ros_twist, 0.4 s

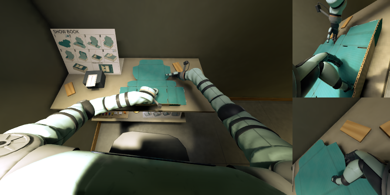R 619 -98 37, 8 96 -27, 64 -26 -73, 36, tips 13 15 104, 18 66 106, 4 62 106. L 423 -12 22, 0 0 -100, -94 34 1, 60, tips 13 -3 105, 18 -76 105, 4 -76 105. Base. Head 6 56. Camera 108 7 603, 47 5 -88, 10 -100 -1

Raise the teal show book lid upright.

right_twist: {linear: {x: -0.001, y: 0.001, z: 0.001}, angular: {x: 0.00, y: 0.00, z: 0.00}}
right_gripper: {position: 0.040}
right_thumb: {thumb_x: 0.000, thumb_y: 0.000, thumb_z: 0.000}
right_index: {index_x: 0.000, index_y: 0.000, index_z: 0.000}
right_middle: {middle_x: 0.000, middle_y: 0.000, middle_z: 0.000}
left_twist: {linear: {x: -0.002, y: 0.001, z: -0.043}, angular: {x: 0.00, y: 0.00, z: 0.00}}
left_gripper: {position: 0.059}
left_thumb: {thumb_x: 0.001, thumb_y: -0.003, thumb_z: 0.000}
left_index: {index_x: 0.000, index_y: 0.000, index_z: 0.000}
left_middle: {middle_x: 0.000, middle_y: 0.002, middle_z: -0.001}
cmd_vel: {linear: {x: 0.000, y: 0.000}, angular: {z: 0.000}}
head: {pan: 0.00, tilt: 0.00}
